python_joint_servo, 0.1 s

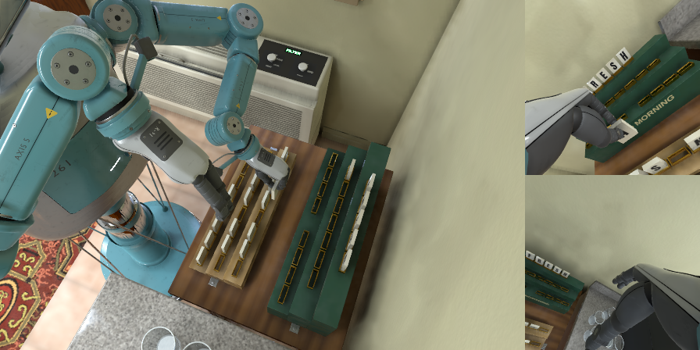R joints 116 -3 -60 70 65 -113 64, 466 38 636, 0 0 -100, 100 0 0, 96, tips 15 -12 123, 21 106 124, 4 106 125. L joints 52 58 -73 125 19 -83 87, 449 270 219, 11 4 -99, -94 -32 -12, 0, tips 15 -38 124, 16 -55 126, 7 -44 63. Torso joints 421. Base. Camera 699 -92 1148, -28 35 -89, 80 60 -2
right.servo_j([2.025, -0.047, -1.047, 1.229, 1.129, -1.966, 1.121])
right.gripper.move(0.096)
right.move_thumb(0.015, -0.012, 0.123)
right.move_index(0.021, 0.106, 0.124)
right.move_middle(0.004, 0.106, 0.125)
left.servo_j([0.910, 1.016, -1.273, 2.186, 0.327, -1.454, 1.526])
left.gripper.move(0.000)
left.move_thumb(0.015, -0.038, 0.124)
left.move_index(0.016, -0.055, 0.126)
left.move_middle(0.007, -0.044, 0.063)
torso.move(0.421)
base.move(0.000, 0.000, 0.000)

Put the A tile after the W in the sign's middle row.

right.servo_j([2.025, -0.047, -1.047, 1.229, 1.129, -1.967, 1.121])
left.servo_j([0.965, 1.055, -1.221, 2.047, 0.432, -1.322, 1.404])
left.move_thumb(0.016, -0.048, 0.121)
left.move_index(0.018, -0.046, 0.122)
left.move_middle(0.007, -0.045, 0.063)
